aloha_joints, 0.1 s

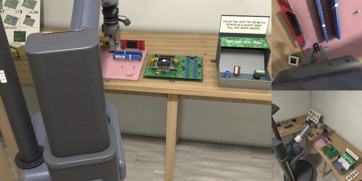R joints 15 58 57 0 65 95, 626 -154 840, 0 0 -100, -94 34 0, 21. Torso joints 463. Base. Camera -712 -55 1469, 82 -12 -55, -17 -98 -3
[0.267, 1.019, 0.993, 0.000, 1.129, 1.651, 0.19, 0.463, 0.000, 0.000, 0.000]

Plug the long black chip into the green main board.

[0.266, 1.031, 0.997, 0.000, 1.114, 1.652, 0.19, 0.463, 0.000, 0.000, 0.000]
